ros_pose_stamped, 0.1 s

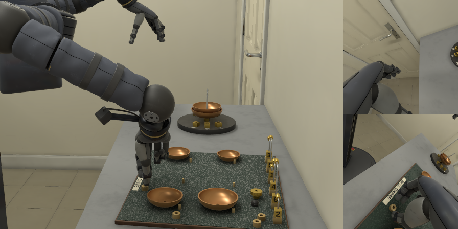R 179 -532 44, 0 0 -100, 36 93 0, 24, tips 15 27 125, 24 66 125, 6 66 125, -10 40 66, -21 39 60. L 484 105 247, 0 0 -100, -100 0 0, 96, tips 15 12 123, 21 -106 124, 4 -106 125, -13 -107 122, -28 -104 102. Base. Camera -248 -1460 491, 45 85 -29, 88 -47 0
right_pose: {position: {x: 0.1787, y: -0.5317, z: 0.0443}, orientation: {x: 0.182, y: 0.983, z: 0.001, w: 0.000}}
right_gripper: {position: 0.0238}
right_thumb: {thumb_x: 0.0151, thumb_y: 0.0274, thumb_z: 0.1248}
right_index: {index_x: 0.0236, index_y: 0.0661, index_z: 0.1250}
right_middle: {middle_x: 0.0063, middle_y: 0.0661, middle_z: 0.1253}
right_ring: {ring_x: -0.0099, ring_y: 0.0398, ring_z: 0.0661}
right_little: {little_x: -0.0214, little_y: 0.0389, little_z: 0.0600}
left_pose: {position: {x: 0.4841, y: 0.1047, z: 0.2472}, orientation: {x: 0.707, y: -0.707, z: 0.000, w: 0.001}}
left_gripper: {position: 0.0960}
left_thumb: {thumb_x: 0.0151, thumb_y: 0.0120, thumb_z: 0.1231}
left_index: {index_x: 0.0211, index_y: -0.1057, index_z: 0.1242}
left_middle: {middle_x: 0.0040, middle_y: -0.1062, middle_z: 0.1253}
left_ring: {ring_x: -0.0125, ring_y: -0.1069, ring_z: 0.1216}
left_little: {little_x: -0.0281, little_y: -0.1044, little_z: 0.1022}
base: {forward: 0.0000, left: 0.0000, turn_left: 0.000}

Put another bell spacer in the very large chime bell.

right_pose: {position: {x: 0.1773, y: -0.5311, z: 0.0288}, orientation: {x: 0.181, y: 0.983, z: 0.000, w: 0.001}}
right_thumb: {thumb_x: 0.0152, thumb_y: 0.0274, thumb_z: 0.1249}
right_index: {index_x: 0.0236, index_y: 0.0663, index_z: 0.1250}
right_middle: {middle_x: 0.0063, middle_y: 0.0663, middle_z: 0.1251}
right_ring: {ring_x: -0.0101, ring_y: 0.0399, ring_z: 0.0664}
right_little: {little_x: -0.0211, little_y: 0.0389, little_z: 0.0602}
left_pose: {position: {x: 0.4842, y: 0.1048, z: 0.2472}, orientation: {x: 0.707, y: -0.707, z: 0.000, w: 0.001}}
